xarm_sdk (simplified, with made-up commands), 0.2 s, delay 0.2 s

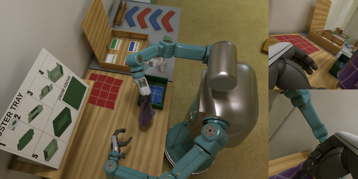R 427 122 330, -11 18 -98, -52 83 21, 0, tips 17 44 122, 22 55 125, 5 49 123. L 496 266 144, -52 -74 -42, -82 58 0, 42, tips 15 -18 124, 21 -75 125, 4 -75 125. Base. Camera 358 618 1256, 13 -50 -85, -97 -25 0
right.set_servo_cartesian([427.3, 122.1, 330.0, 167.8, 0.2, -147.8])
right.set_gripper_position(0)
right.move_thumb(17.0, 43.6, 122.2)
right.move_index(22.1, 55.1, 124.7)
right.move_middle(4.7, 48.5, 122.6)
left.set_servo_cartesian([495.7, 266.3, 143.8, 179.6, -65.3, -124.8])
left.set_gripper_position(369)
left.move_thumb(15.2, -18.4, 124.1)
left.move_index(21.0, -75.1, 125.5)
left.move_middle(4.0, -75.2, 125.4)
base.move(0.0, 0.0, 0.0)

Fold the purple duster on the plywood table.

right.set_servo_cartesian([421.0, 119.1, 330.0, 168.2, 0.1, -133.2])
right.move_thumb(18.6, 64.1, 112.4)
right.move_index(19.8, 37.9, 116.7)
right.move_middle(4.9, 44.6, 120.7)
left.set_servo_cartesian([488.3, 261.0, 144.7, 180.6, -75.4, -126.1])
left.set_gripper_position(371)
left.move_thumb(15.3, -18.1, 124.1)
left.move_middle(4.1, -75.2, 125.3)
base.move(-0.1, 0.0, 0.0)
